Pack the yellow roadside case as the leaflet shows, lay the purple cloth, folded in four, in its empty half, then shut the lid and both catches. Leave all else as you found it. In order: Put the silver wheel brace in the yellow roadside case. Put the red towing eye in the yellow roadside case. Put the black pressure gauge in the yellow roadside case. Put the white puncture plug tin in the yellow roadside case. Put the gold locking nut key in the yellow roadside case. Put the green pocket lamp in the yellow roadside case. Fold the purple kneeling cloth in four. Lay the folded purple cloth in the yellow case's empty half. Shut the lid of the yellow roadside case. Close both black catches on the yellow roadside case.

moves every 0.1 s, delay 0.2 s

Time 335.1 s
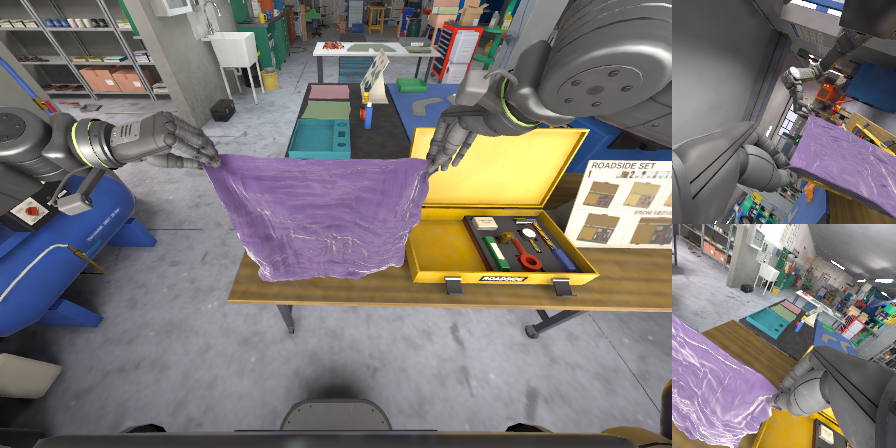C548 R539546326479598505502495600000t513535604i515542605m505537605r489538602l477539592e616525271 L451546327563567541426567505000t512468605i515459605m505461606r490461603l477460592e373548250 E500548

hold
hold
hold
hold
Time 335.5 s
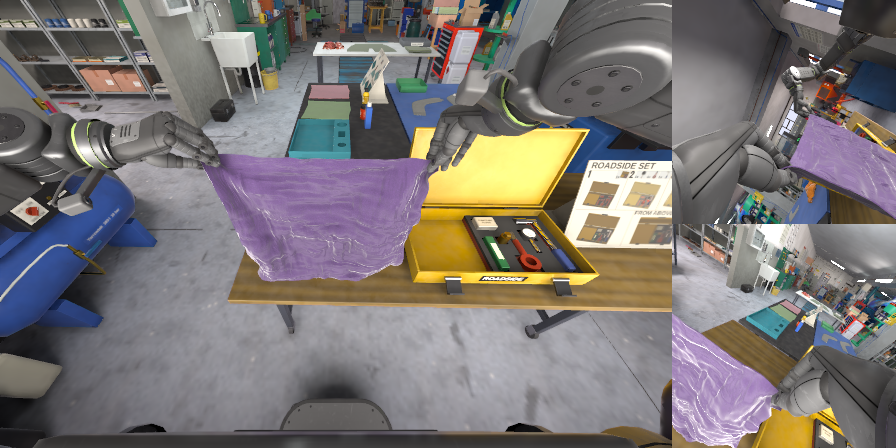C548 R539545326479598505502495600000t513535604i515542605m505537605r489538602l477539592e616525271 L451546327562567541426567505000t512468605i515459605m505461606r490461603l477460592e373548249 E500548

hold
hold
hold
hold
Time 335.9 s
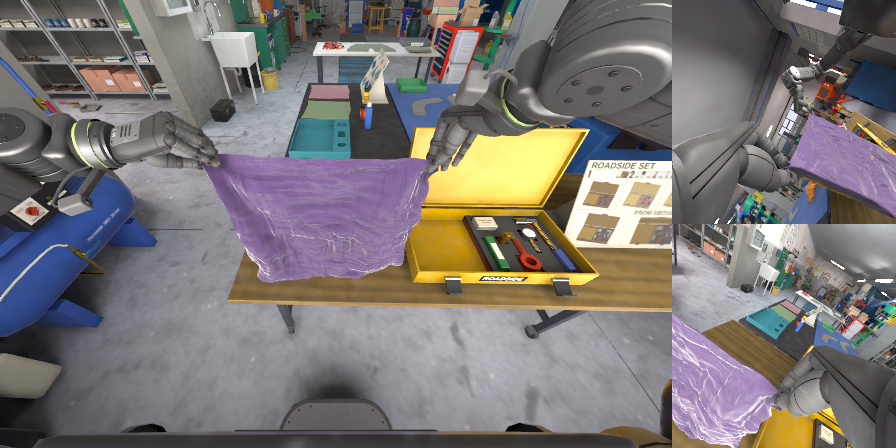C548 R539545326479598505502495600000t513535604i515542605m505537605r489538602l477539592e616525271 L451546327562567541426567505000t512468605i515459605m505461606r490461603l477460592e373548249 E500548

R500503491497500500500 L500503491497501500500
R499507482494500500500e501494494 L499506482494501501500
R497513467489500500500e502489489 L498512467489502502500
R496519455484500500500e503486485 L496518454485502503500
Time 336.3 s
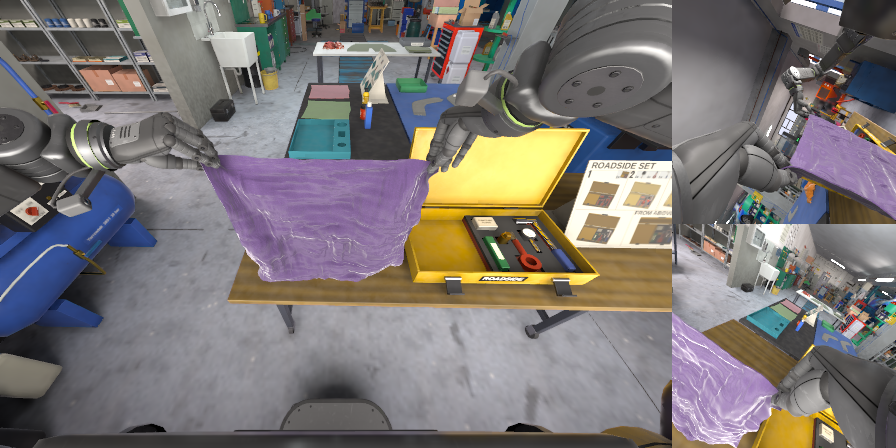C548 R539546325479598504502496600000t513535604i515542605m505537605r489538602l477539592e616525271 L451546326562567540426567504000t512468605i515459605m505461606r490461603l477460592e373548249 E500548

R496528448480500500500e503486484 L496527446482503504500
R497538448477500500500e502487485 L496537447481503505500
R498551461477500500500e501494493 L497550460483502505500
R499562477479500500500e500505504 L499561476487502504500
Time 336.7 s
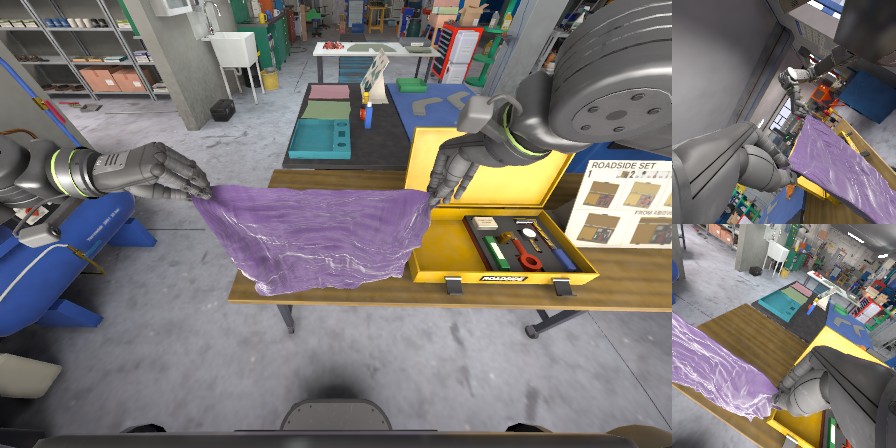C548 R538553311479597487502513599000t513535604i515542605m505537605r489538602l477539592e617522267 L450553312561575527423564495000t512468605i515459605m505461606r490461603l477460592e371547239 E500548

R500569492482500500500e499515514 L500568491490501503500
R500570504487500500500e497520520 L500569503494500503500
R501558522498500500500e495519520 L500558521500497502500
R501543539510500500500e493515519 L501544538506494501500
